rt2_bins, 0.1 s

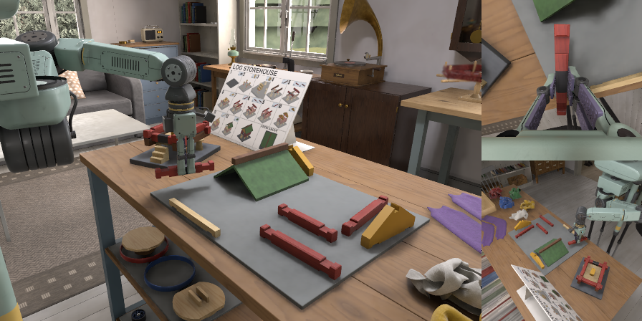R 564 62 878, 0 0 -100, -29 -96 0, 19. Base. Camera 112 -749 1253, 58 73 -37, 78 -62 0

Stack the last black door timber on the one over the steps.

0 130 135 131 128 128 121 236 128 128 128
